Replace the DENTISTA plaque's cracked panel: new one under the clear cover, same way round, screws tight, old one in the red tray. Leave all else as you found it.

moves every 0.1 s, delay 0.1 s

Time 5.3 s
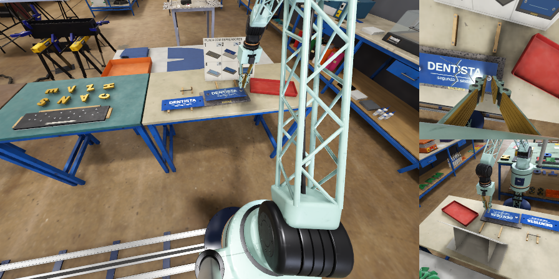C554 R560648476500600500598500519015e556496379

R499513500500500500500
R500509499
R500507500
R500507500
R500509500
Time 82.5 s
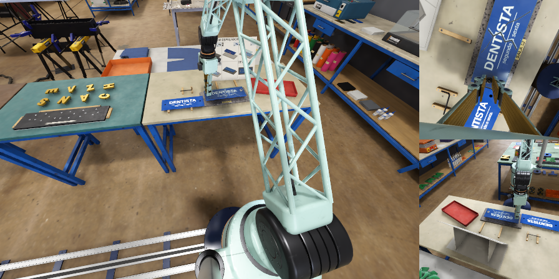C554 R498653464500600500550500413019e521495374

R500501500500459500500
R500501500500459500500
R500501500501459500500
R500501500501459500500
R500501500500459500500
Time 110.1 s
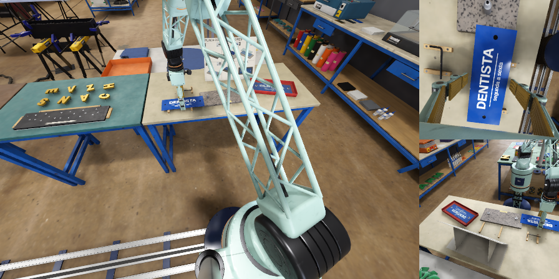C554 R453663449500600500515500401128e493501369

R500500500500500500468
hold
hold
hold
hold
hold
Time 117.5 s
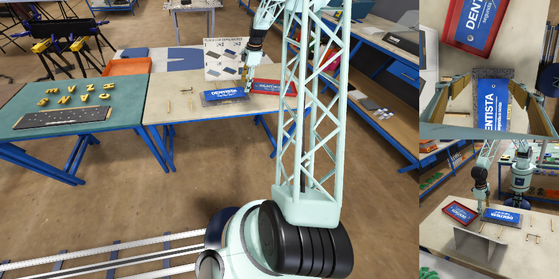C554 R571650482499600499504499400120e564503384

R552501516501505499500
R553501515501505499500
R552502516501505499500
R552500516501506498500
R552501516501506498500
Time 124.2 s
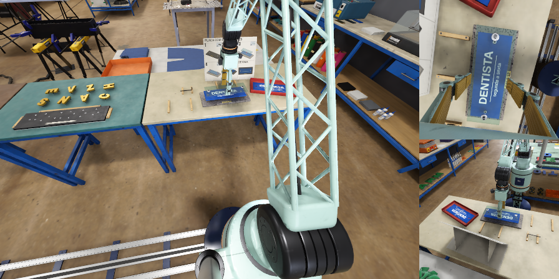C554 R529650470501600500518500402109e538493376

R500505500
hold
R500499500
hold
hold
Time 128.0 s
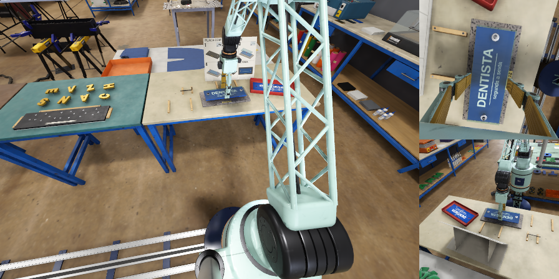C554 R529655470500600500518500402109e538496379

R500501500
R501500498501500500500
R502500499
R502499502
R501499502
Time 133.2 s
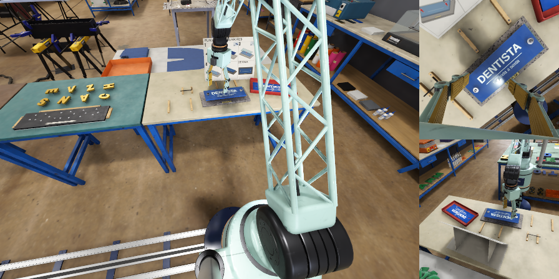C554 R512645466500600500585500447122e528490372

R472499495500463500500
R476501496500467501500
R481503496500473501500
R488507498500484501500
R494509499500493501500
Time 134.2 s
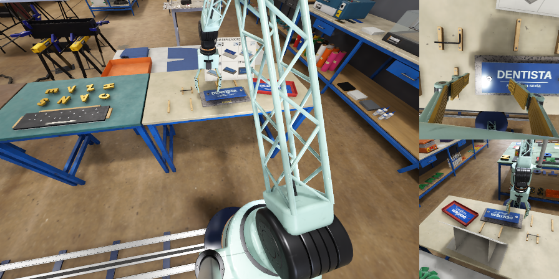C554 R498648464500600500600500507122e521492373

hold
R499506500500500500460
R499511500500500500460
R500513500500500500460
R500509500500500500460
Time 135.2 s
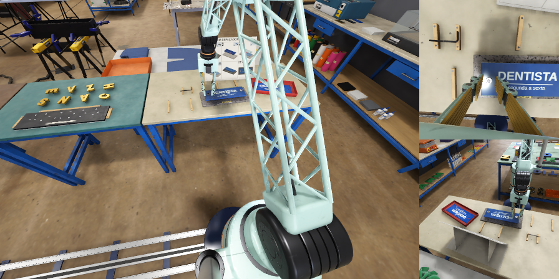C554 R498653464500600500600500507027e521494374

R500499500500517500473
R500500500500534500500
R500500500500541500500
R500500500500541501500
R500500500500541501500
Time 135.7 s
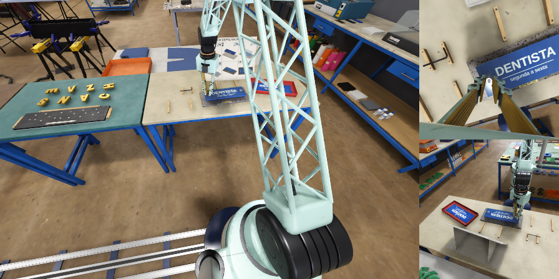C554 R498653464500600500589500454020e521494374

R500500500500541500500
R500500500500541500500
R500500500500541500500
R500500500499541501500
R500500500500541501500
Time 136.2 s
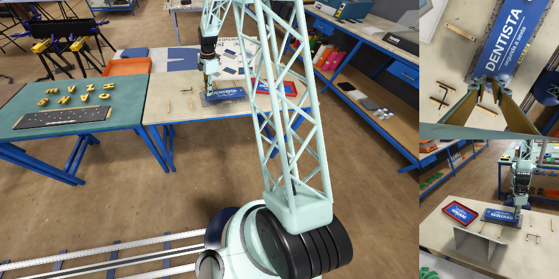C554 R498653464500600500533500405020e521494374

R500500500500541500500
R500500500500541499500
R500500501499541500500
R500500501500541501500
R500500501500541501500
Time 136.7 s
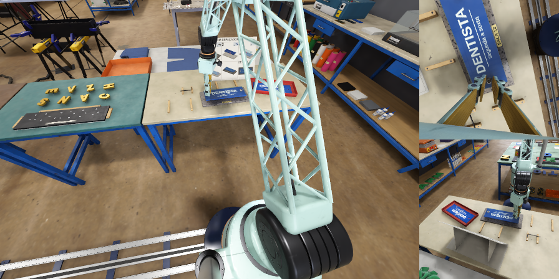C554 R498653464500600500458500409020e521495375

R500500501500541500500
R500500501500541500500
R500500501500540500500
R500500501500541500500
R500500501500541500500
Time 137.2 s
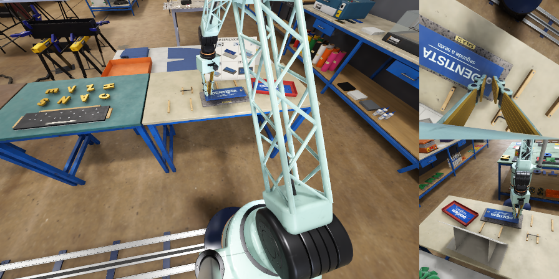C554 R498653464500600499407500463019e521495375

R500500501501541500500
R500500501501541500500
R500499501500541500500
R500499501500541500500
R501499501500541500500
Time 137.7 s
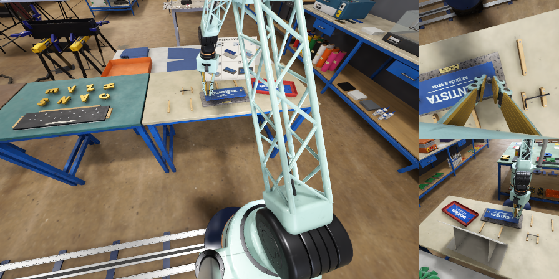C554 R498653464500600500407500537019e521495375

R501499501501541500500
R501498501500541500500
R500498501500541500500
R500498501500541500500
R501498501501541500500
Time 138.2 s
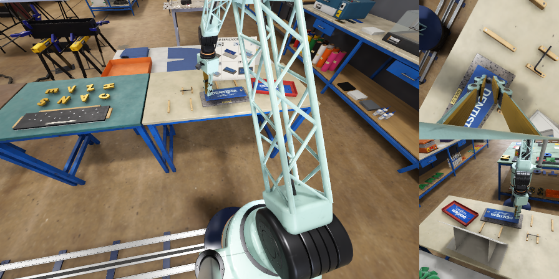C554 R498653464500600500458500591019e520495375

R501498501500541500500
R501498501500541500500
R501497500500541500500
R501497500501541500500
R501497500500541500500
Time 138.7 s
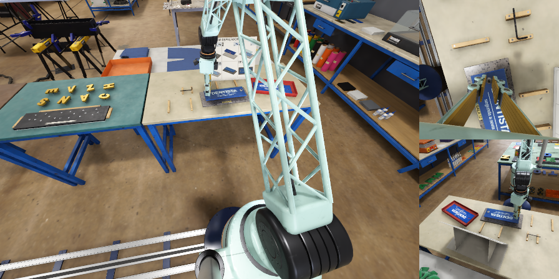C554 R498653464500600500533500595020e521495374

R501497500500541500500
R501497500500541500500
R501497500500541500500
R501497500500538500500
R501497500500524500500
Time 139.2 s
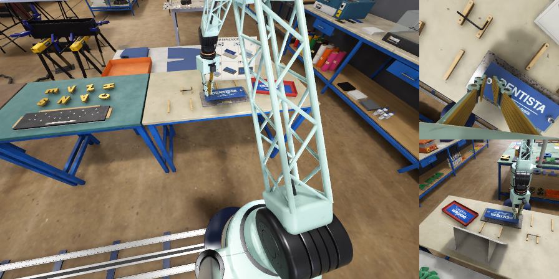C554 R498653464500600500588500547019e521494374

R501497500500509500500
hold
hold
R500500500500500500500
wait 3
R501498500500498500510
R501497500500493500507
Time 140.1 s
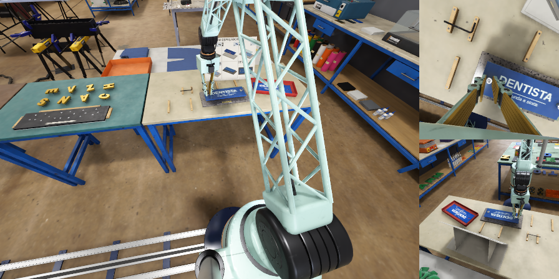C554 R498653464500600500591500541019e521495374

R501497500500480500500
R500497500500466500500
R500499500500460500500
R500500500500459500500
R500500500500459500500
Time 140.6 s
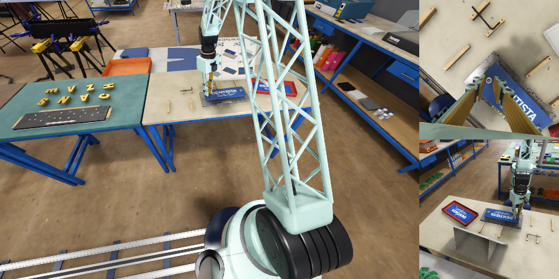C554 R498653464499600500555500584027e521494374

R500500500500459500500
R500501500500460500500
R500500500501460500500
R500500500501459500500
R500500500500459500500
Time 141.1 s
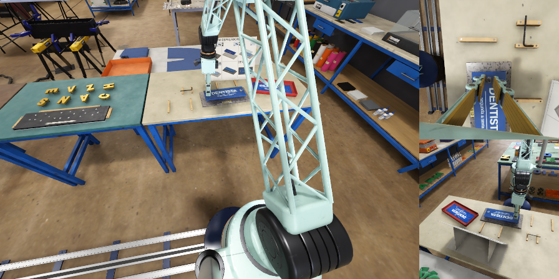C554 R498653464499600500482499598027e521494374

R500500500500460499500
R500500500500459500500
R499499500500459500500
R500500501500460500500
R500501500500460500500
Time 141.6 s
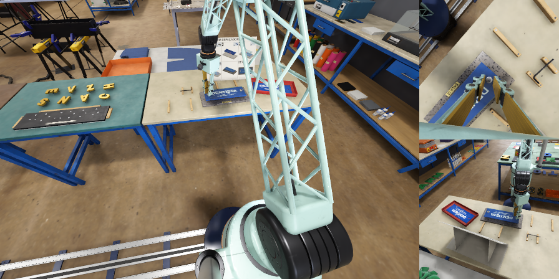C554 R498653464500600500420500559027e521494374

R501500500500459500500
R500500500500459500500
R500500500500460500500
R500500500500460500500
R500500500500459500500
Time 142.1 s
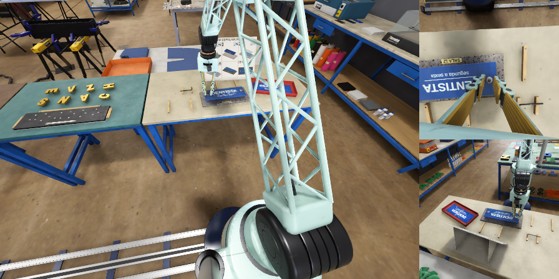C554 R498653464500600500401500488027e521494374

R500500500501459500500
R500500500501459500500
R500500500500459500500
R500500500500459500500
R500501500500460500500
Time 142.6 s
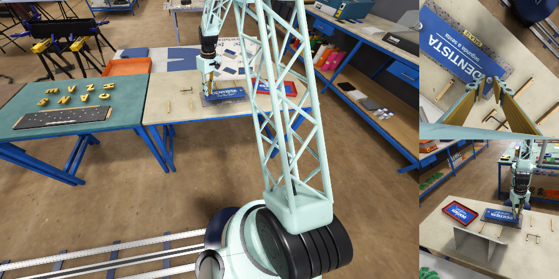C554 R498653464499600500436500423027e521494374

R500500500500460500500
R500500500500459499500
R500500500500459500500
R500500499500460500500
R500500500500460500500
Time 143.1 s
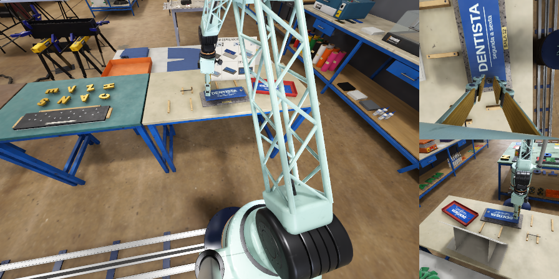C554 R498653464500600500506500400027e521495374

R499500500501459500500
R500500500501459500500
R500500500500460500500
R500500500500460500500
R500500500500460500500
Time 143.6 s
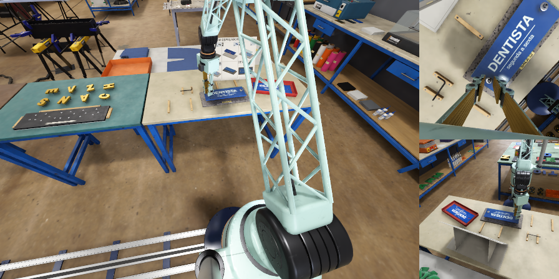C554 R498653464500600500573500431027e521494374

R500500500500459500500
R500500501500459500500
R500500500500459500500
R500500500500462500500
R500500500500476500500
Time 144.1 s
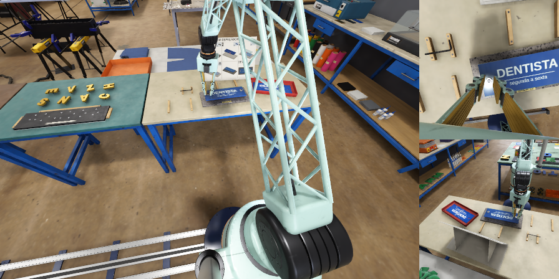C554 R498653464500600500600500499027e521494374

hold
hold
hold
R500500500500517500473
R500500500500534500500
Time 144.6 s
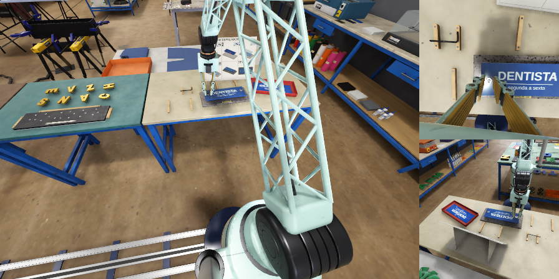C554 R498653464500600500600500498025e521495374

R500500500500541500500
R500500500500542500500
R500500500500542500500
R500500500500541500500
R500500500500541500500
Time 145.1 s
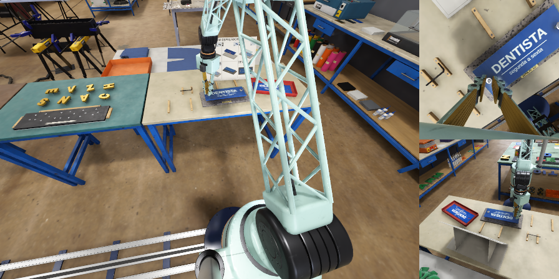C554 R498653464500600500571500429020e521494374

R500500500500541500500
R500500500500541500500
R500500500500541500500
R500500500500541500500
R500500500500540500500
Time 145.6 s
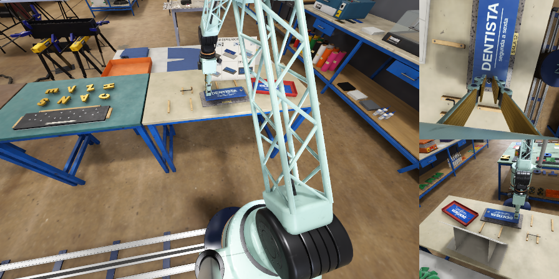C554 R498653464500600500502500400020e521494374

R500500501500540500500
R500500501500541501500
R500500501500541501500
R500500501500541500500
R500500501500541500500
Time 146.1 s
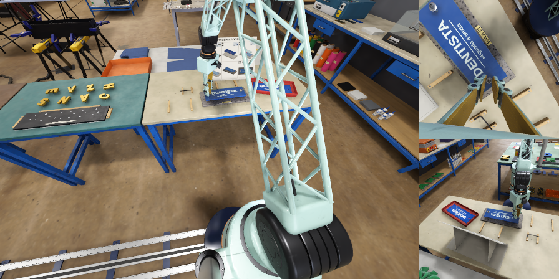C554 R498653464500600500433500426020e521494374

R500500501500541500500
R500500501501541501500
R500500501500541500500
R500500501500541500500
R500500501500540500500
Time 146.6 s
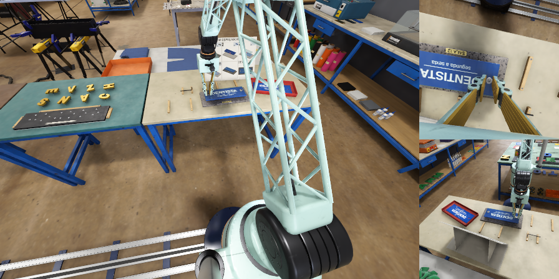C554 R498653464500600500400500493020e521495374

R500500501501541500500
R501501501500541500500
R501501501500541500500
R501501501500541500500
R501501501501541500500
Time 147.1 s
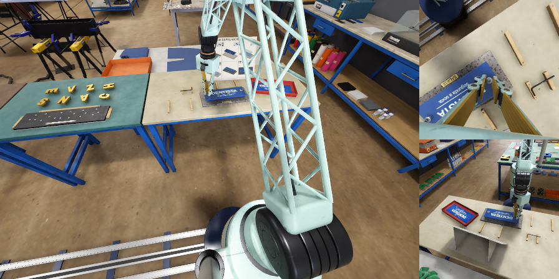C554 R498653464500600500423500564020e521495375

R501501501500541500500
R501501501500541500500
R501501501500541500500
R501501501501541500500
R501501501501541500500
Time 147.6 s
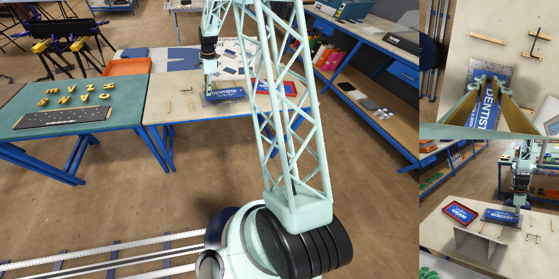C554 R498653464500600500488500599020e521495375

R501501500500541500500
R501501500500540500500
R501501500500541500500
R501501500500541500500
R501501500500541500500
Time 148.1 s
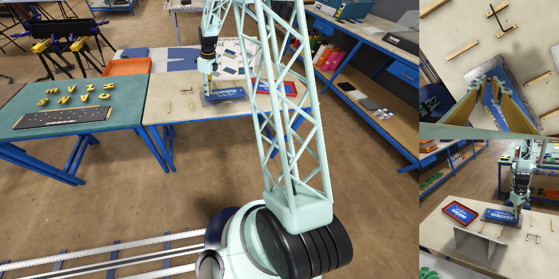C554 R498653464499600500560500580020e521494374

R501501500500541500500
R501501500499538500500
R501501500499524500500
hold
hold
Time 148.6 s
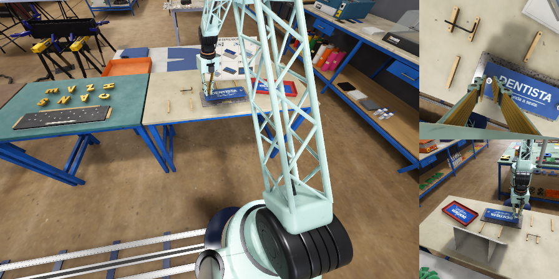C554 R498653464499600500592501540020e521495375

hold
R501501500500498499510
R501501500500493499507
R501500500500480500500
R500500500500467500500
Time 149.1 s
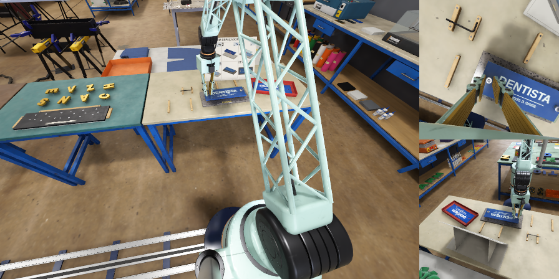C554 R498653464500600500586500551028e521494374

R499500500500460500500
R499500500500458500500
R500500500500459500500
R500500500500460500500
R500500500500459500500
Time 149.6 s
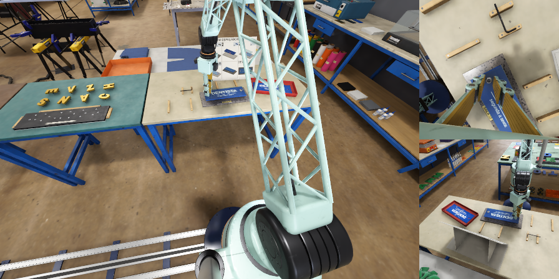C554 R498653464500600500528500596027e521495374

R500499500500459500500
R500499500500459500500
R500500500500460500500
R500500500500460500500
R500500500500459500500
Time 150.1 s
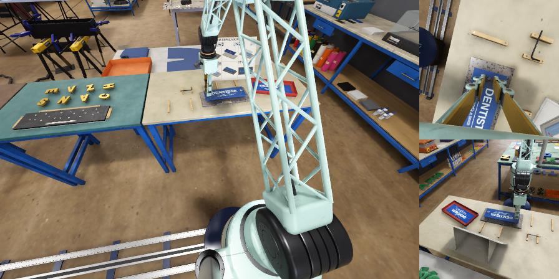C554 R498653464500600500454500589027e521494374

R500499500500459500500
R500500500500460500500
R500500500500460500500
R500500500500460500500
R500500500500459500500
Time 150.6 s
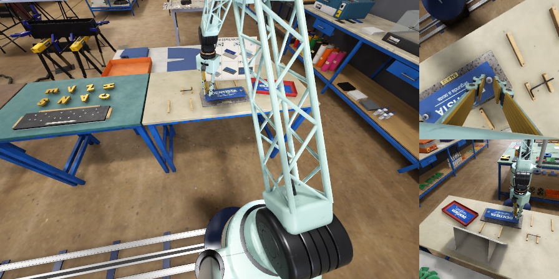C554 R498653464500600500406500533027e521495374

R500500500501459500500
R500500500501459500500
R500499500500460500500
R500499500500460500500
R500500500500459500500
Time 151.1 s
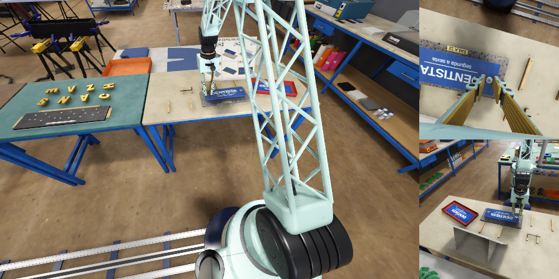C554 R498653464499600500409499459027e521494374

R500499500500459500500
R500500501500460499500
R500500500500460499500
R500500500500459500500
R501500500500459500500
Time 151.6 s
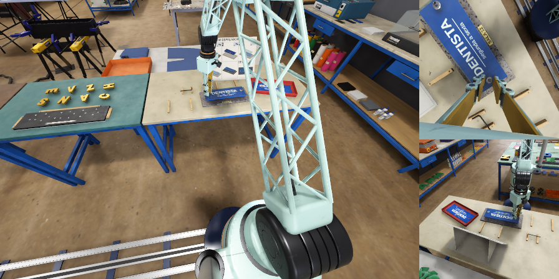C554 R498652464500600500462500408027e521494374

R501500500500460500500
R500500499500460500500
R500499500500459500500
R499499500500459500500
R499500500500460500500
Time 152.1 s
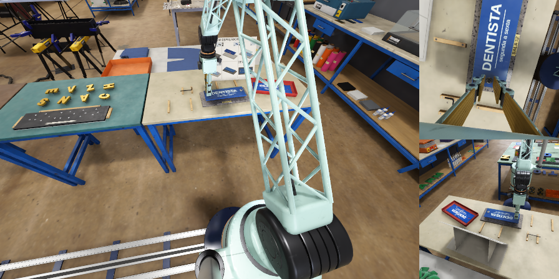C554 R498652464500600500536500407027e521494374

R500500500500460500500
R501500500500459500500
R500499500500459500500
R500500500500460500500
R500500500500459500500
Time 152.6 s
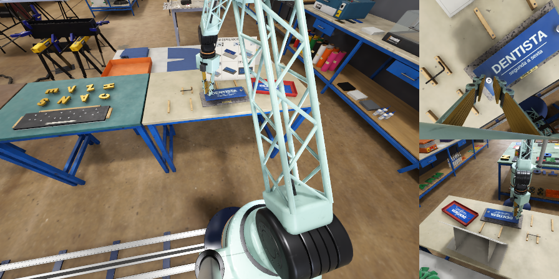C554 R498652464500600500590500456027e521494374

R500500500500459500500
R500500500500462500500
R500499500500477500500
R500500500500492500500
R500500500
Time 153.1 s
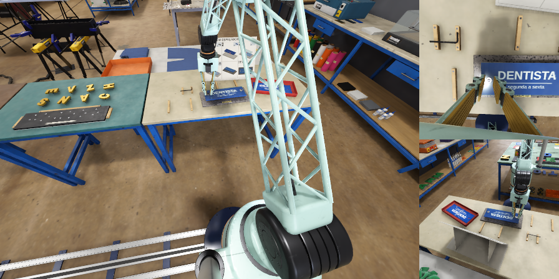C554 R498652464500600500600500507027e520494374

hold
R500500500500501501473
hold
R500500500500505500500
R500500500500519500500
R500500500500533500500
